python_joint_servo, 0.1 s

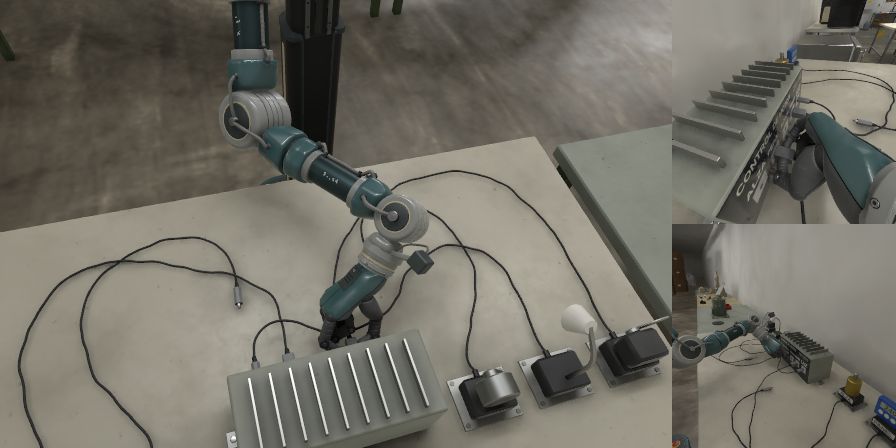R joints 36 14 -37 73 -22 -90 133, 680 -203 45, 62 -6 -78, -7 -100 3, 6, tips 17 32 107, 18 61 109, 7 45 63, -10 43 56, -22 42 51. Torso joints 778. Base. Camera 896 -362 807, -49 24 -84, 35 93 6
arm.servo_j([0.628, 0.238, -0.643, 1.280, -0.380, -1.567, 2.322])
arm.gripper.move(0.006)
arm.move_thumb(0.017, 0.032, 0.107)
arm.move_index(0.018, 0.061, 0.109)
arm.move_middle(0.007, 0.045, 0.063)
arm.move_ring(-0.010, 0.043, 0.056)
arm.move_little(-0.022, 0.042, 0.051)
torso.move(0.778)
base.move(0.000, 0.000, 0.000)

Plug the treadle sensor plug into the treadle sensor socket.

arm.servo_j([0.619, 0.242, -0.642, 1.301, -0.381, -1.578, 2.319])
arm.gripper.move(0.004)
arm.move_thumb(0.018, 0.031, 0.106)
arm.move_index(0.018, 0.061, 0.107)
arm.move_middle(0.007, 0.044, 0.070)
arm.move_ring(-0.010, 0.042, 0.060)
arm.move_little(-0.021, 0.041, 0.054)
